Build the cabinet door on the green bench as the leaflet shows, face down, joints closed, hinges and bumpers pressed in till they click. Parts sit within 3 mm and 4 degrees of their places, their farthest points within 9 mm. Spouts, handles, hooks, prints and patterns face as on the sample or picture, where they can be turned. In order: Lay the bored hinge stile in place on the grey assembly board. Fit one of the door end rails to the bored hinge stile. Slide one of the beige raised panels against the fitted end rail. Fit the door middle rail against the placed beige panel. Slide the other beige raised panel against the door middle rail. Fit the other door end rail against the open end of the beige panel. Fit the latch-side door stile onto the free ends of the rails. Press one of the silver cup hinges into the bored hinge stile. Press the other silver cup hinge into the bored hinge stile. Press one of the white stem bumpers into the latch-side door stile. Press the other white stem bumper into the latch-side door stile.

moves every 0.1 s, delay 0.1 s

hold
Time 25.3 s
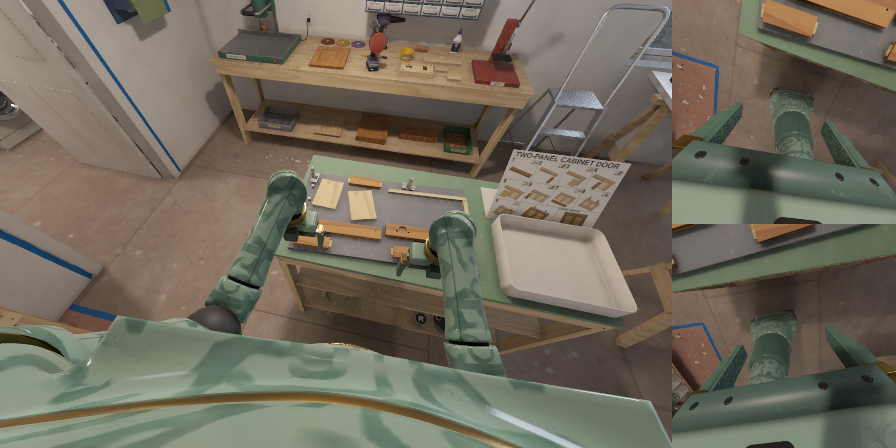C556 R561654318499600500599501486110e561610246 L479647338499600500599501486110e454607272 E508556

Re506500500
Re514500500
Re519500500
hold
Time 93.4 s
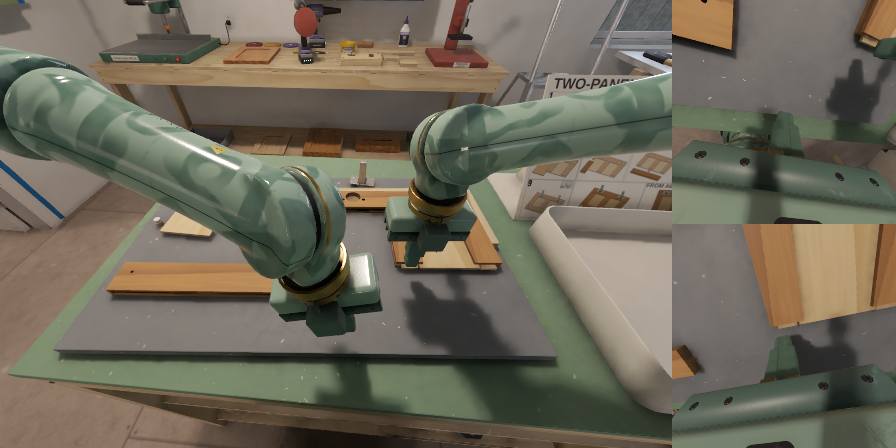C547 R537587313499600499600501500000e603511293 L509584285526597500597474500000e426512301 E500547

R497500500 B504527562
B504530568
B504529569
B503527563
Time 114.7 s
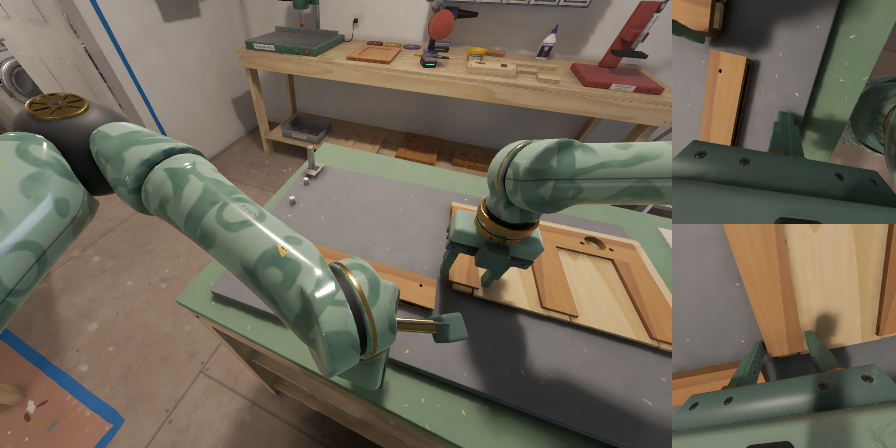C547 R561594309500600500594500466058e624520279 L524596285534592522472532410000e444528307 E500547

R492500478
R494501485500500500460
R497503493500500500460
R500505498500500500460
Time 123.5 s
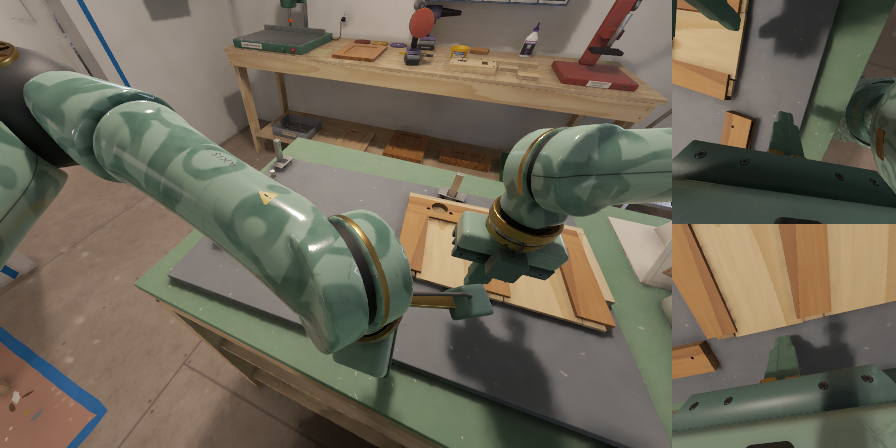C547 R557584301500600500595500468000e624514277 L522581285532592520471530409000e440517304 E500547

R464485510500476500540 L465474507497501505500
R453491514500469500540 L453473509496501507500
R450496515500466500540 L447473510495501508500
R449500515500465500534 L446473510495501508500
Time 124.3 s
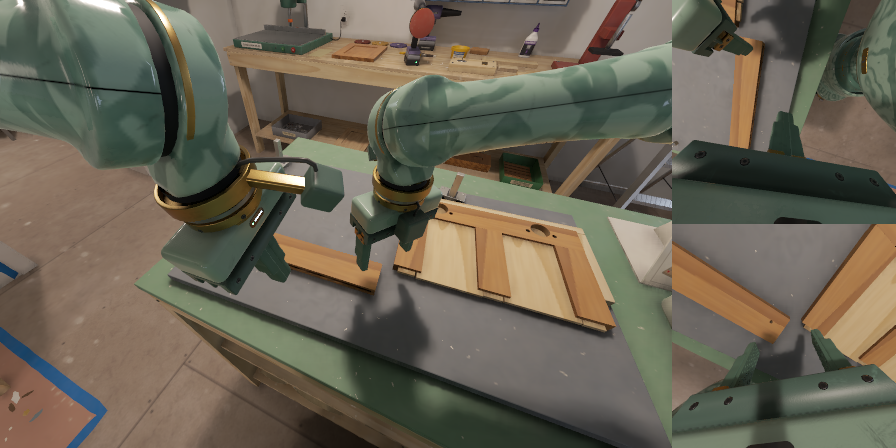C547 R519580313500600500583500555073e590514300 L483560293514599508464513407000e403506287 E500547

R450500515500465500500 L446474511496501509500
R451500515501466500500 L448476510496500508500
R455500514501469500500 L453478509496500508500
R466500510501476501500 L465483507497500506500
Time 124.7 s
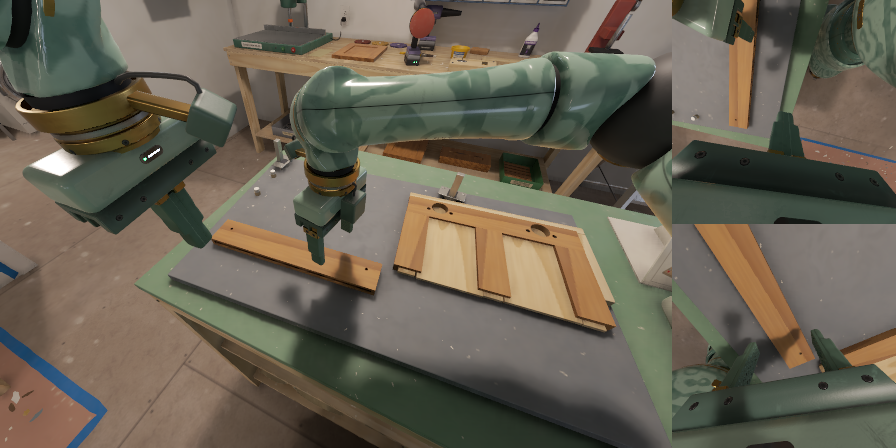C547 R499580319501600499548500588073e570520306 L462550298504600502463503407000e391504276 E500547

R478500507501484501500 L478489504498500504500
R490502504501492500500 L490495502
R497505502
R500505500 L499499500500500501500
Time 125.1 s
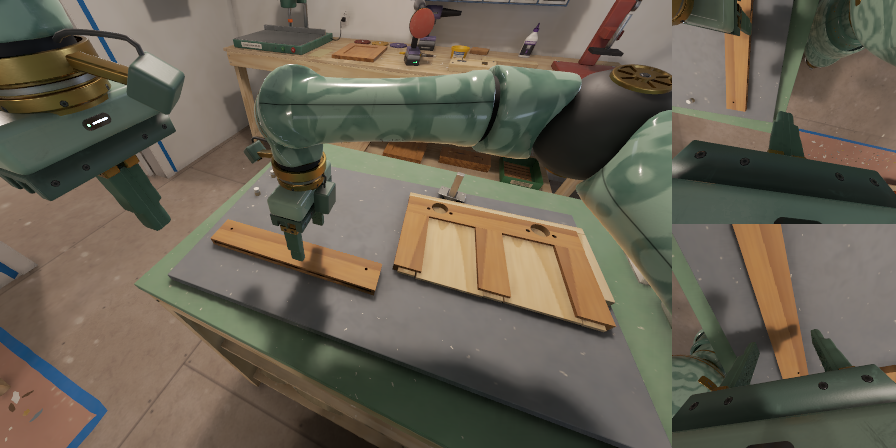C547 R493581321500600500534500594073e564523306 L456547299501600500463500407000e389504273 E500547

R501503500
hold
hold
R500500499
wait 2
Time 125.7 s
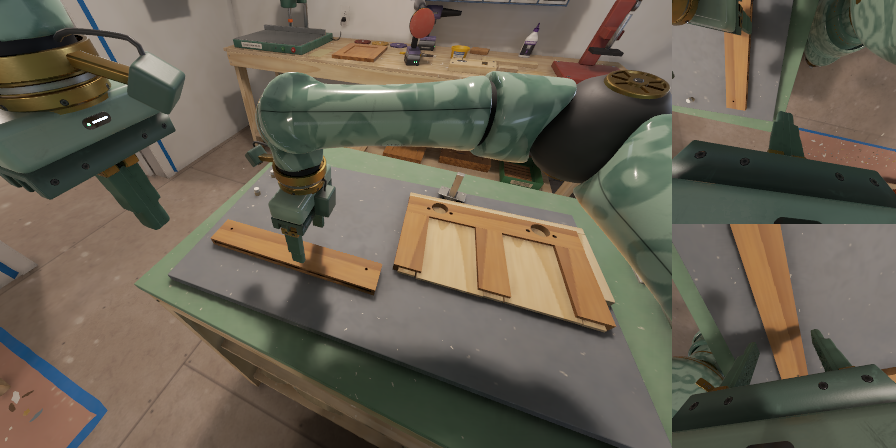C547 R493582321500600500534500594073e564524306 L455547299500600500463500407000e389503273 E500547

hold
R500499500
L501499499
hold
R501499499
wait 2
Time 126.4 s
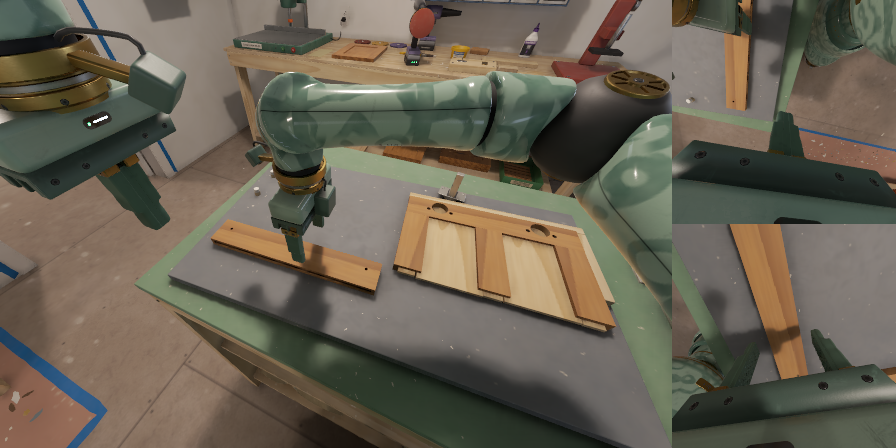C547 R493582321500600500534500594073e564523306 L456547299500600500463500407000e389503273 E500547

R500506499
R501513498e502513502
R501520497
R501522498
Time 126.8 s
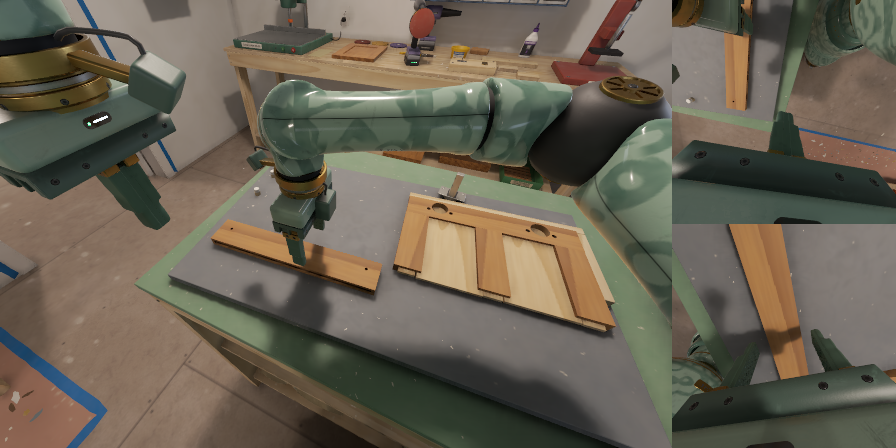C547 R493586320500600500534500594073e565528307 L456547299500600500463500407000e389503273 E500547

R501519498
R501513499
R500506500
R500502499
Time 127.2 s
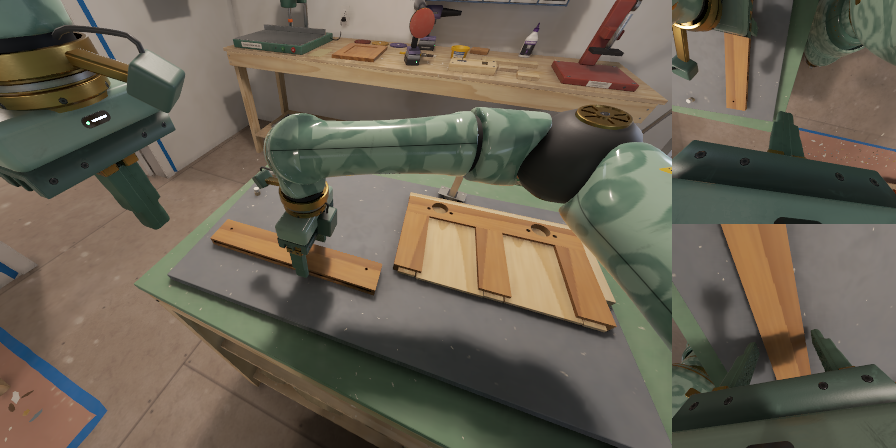C547 R494593320500600500534500594073e565531307 L456546299500600500463500407000e389503273 E500547

R500500499
hold
R500499500500500500460
R500499500500500500460
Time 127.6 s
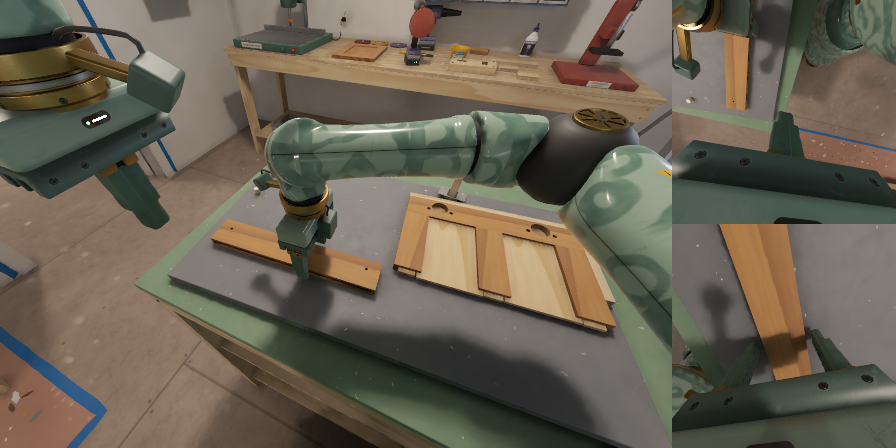C547 R494593320500600500534500594068e565532307 L456547299500600500463500407000e389503273 E500547

R500499499500500500460
R500499499500500500490
R500499499500500500490
R500499500500500500490
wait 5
R501491499500499500500
R503482498500496500500
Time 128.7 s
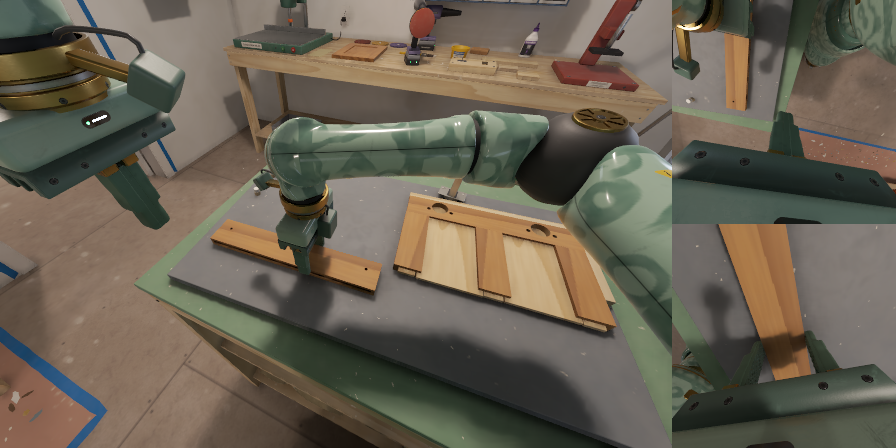C547 R494593320500600500534500594056e565531307 L456547299500600500463500407000e389503273 E500547

R510475495500485500500
R519474492500473500500
R526483490500466500500
R528493489500463500500
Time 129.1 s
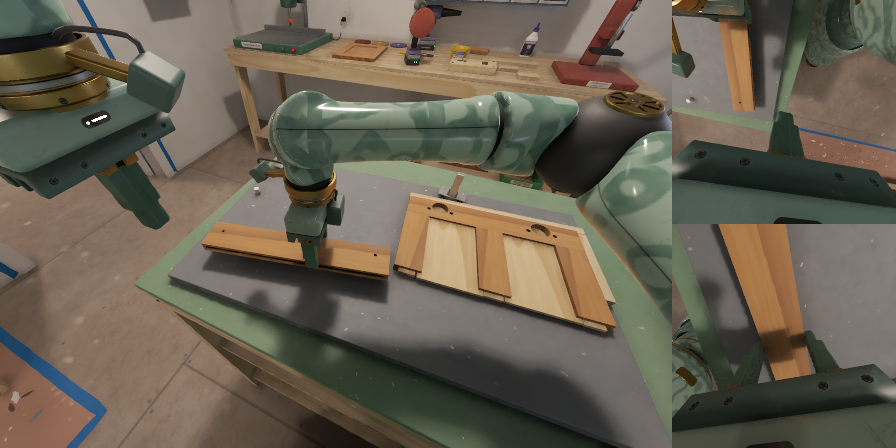C547 R499584318500600500507500600056e572528307 L456547299500600500463500407000e389503273 E500547

R528499489500462500500
R528500489500461500500
R528500489500461500500
R528499489500462500500e525518494 L501500499
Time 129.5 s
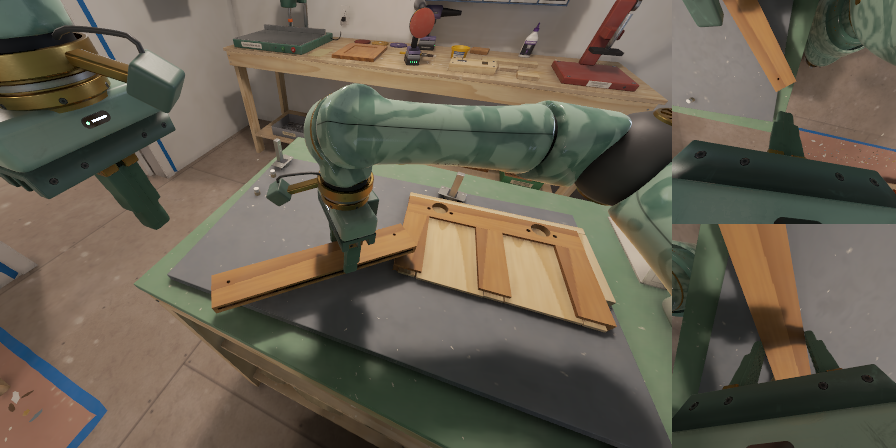C547 R511583313500600500453500588056e584533305 L456547299500600500463500407000e389503273 E500547

R528499489500462499500 L508503498
R528500488500462499500 L517507496501500498500
R528500488500462500500 L531514492503500496500
R528500488499462500500 L543520489504500495500
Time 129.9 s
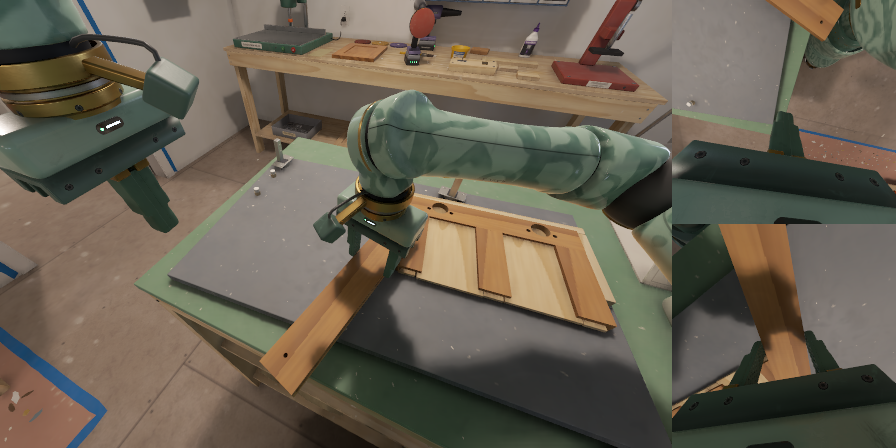C547 R522583309500600501414500551056e595540302 L460549298502600501463502407000e392503276 E500547

R529499489499461499500 L553525487504500494500
R529500489500462499500e523516486 L557526487504500492500
R528500488500462499500 L558527486504499492500
R528500488500462499500 L558527486504499492500
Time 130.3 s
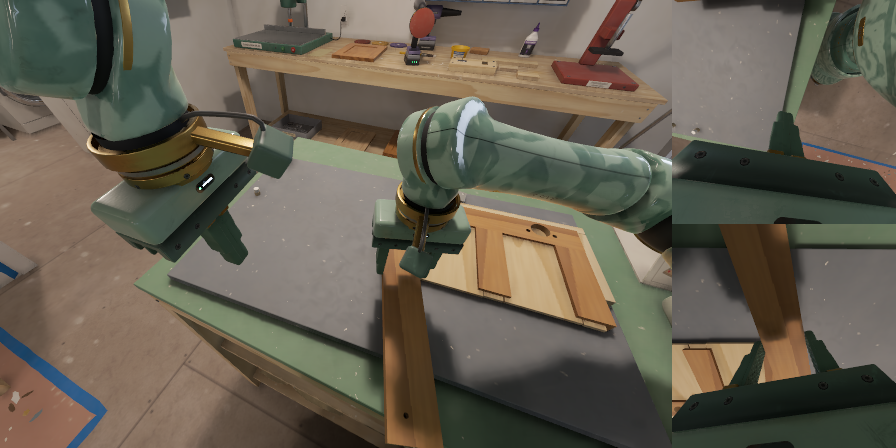C547 R534583305500600501400500497056e605546296 L482559293510599507464510407000e407504289 E500547

R528499489499462499500 L559528486504499492500
R528499489499462500500e525505481 L559527486505499492500e553514527
R528500488499462500500e527499479 L558527486505499491500e556515523
R528500488500462499500e526500478 L558527486504499491500e558516517
